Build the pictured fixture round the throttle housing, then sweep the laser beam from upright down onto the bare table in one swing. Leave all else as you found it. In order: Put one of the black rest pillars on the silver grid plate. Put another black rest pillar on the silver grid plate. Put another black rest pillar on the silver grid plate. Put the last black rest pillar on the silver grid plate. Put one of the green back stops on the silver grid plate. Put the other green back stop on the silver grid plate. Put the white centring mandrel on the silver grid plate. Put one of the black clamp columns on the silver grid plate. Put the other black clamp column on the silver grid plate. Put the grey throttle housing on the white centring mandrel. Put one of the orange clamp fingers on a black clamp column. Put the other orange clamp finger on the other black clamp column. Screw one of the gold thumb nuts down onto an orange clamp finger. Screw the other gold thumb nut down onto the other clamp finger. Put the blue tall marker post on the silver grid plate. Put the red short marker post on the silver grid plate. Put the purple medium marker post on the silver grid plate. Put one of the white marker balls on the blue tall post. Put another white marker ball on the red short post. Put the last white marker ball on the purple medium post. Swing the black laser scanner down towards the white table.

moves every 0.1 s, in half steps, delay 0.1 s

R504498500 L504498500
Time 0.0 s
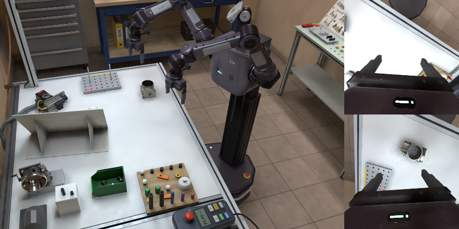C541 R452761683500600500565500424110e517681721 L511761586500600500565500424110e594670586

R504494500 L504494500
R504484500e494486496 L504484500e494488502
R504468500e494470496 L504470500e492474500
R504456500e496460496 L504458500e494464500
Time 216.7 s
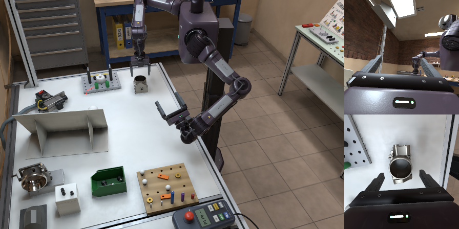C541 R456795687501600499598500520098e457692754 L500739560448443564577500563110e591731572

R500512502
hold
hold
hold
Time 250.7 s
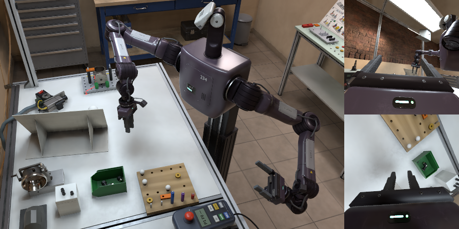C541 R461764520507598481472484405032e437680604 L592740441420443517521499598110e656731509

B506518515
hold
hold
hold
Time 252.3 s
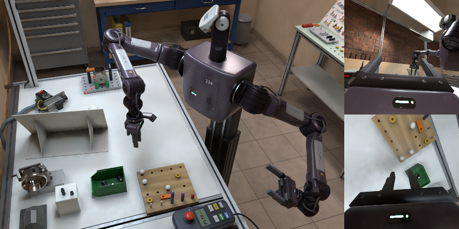C541 R471772504505599488484489402036e439679576 L597739439419443515519500598110e659731507

R561564424513478509500
R563564424510478507500
R563566424508478504500e562528376
R561566424504478504500e571536386
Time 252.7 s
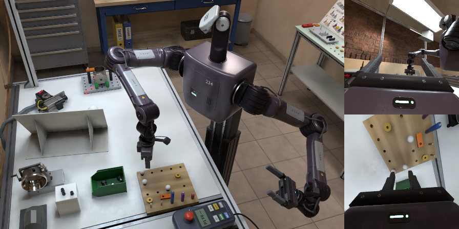C541 R485787487502600498501498400036e450685545 L597739439419443515519500598110e659731507

R561564424502478502500
R554556431500480500500
R544546443500484502500
R526534464500490502500
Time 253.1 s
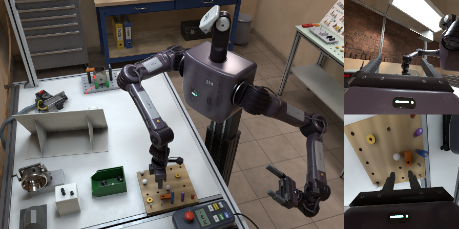C541 R496799472500600500515500401036e461692531 L597739439419443515519500598110e659731507

R513526485498494500500
R504522496
R500520502
R498512502
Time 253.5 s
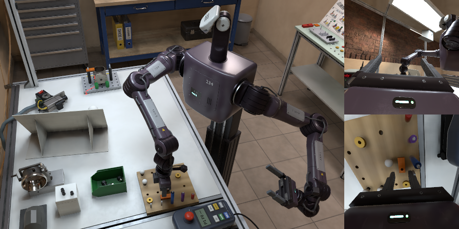C541 R499805468500600500519500402036e468697525 L597739439419443515519500598110e659731507

hold
hold
hold
hold
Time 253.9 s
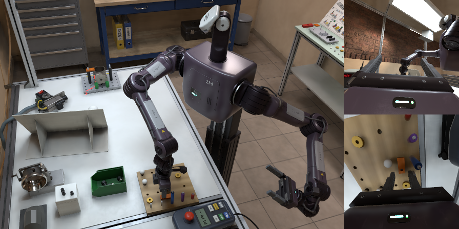C541 R499806468500600500519500402036e468698525 L597739439419443515519500598110e659731507

hold
R500516502
R502532502
R502538502
R500534502
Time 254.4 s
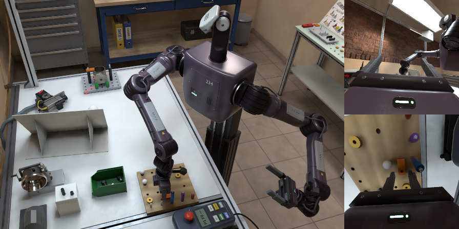C541 R499811468500600500519500402036e470701524 L597739439419443515519500598110e659731507

R500520502500500500500
hold
R500498504
R500498504500500500476
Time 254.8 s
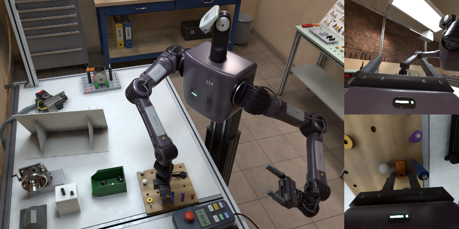C541 R499815468500600500519500402036e470703523 L597739439419443515519500598110e659731507

hold
hold
hold
hold
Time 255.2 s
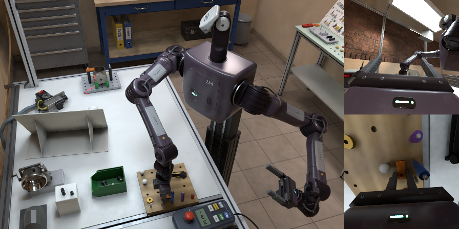C541 R499815468500600500519500402021e471703523 L597739439419443515519500598110e659731507

hold
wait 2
R500480504
R498458506
R487436521500504500500
